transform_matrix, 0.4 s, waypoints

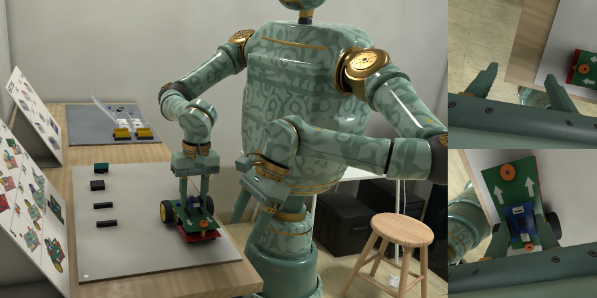R 411 56 943, -1 0 -100, 97 -22 -1, 41. L 416 266 973, 34 -7 -94, -20 -98 0, 76. Base. Camera 930 840 1410, -57 -75 -33, -81 58 9
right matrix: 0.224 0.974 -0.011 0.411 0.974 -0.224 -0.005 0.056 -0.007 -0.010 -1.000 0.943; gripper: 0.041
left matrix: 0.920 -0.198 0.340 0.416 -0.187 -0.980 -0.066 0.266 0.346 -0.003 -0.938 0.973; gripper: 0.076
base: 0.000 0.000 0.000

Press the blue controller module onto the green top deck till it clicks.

right matrix: 0.207 0.978 0.001 0.409 0.978 -0.207 -0.007 0.055 -0.007 0.003 -1.000 0.928; gripper: 0.031
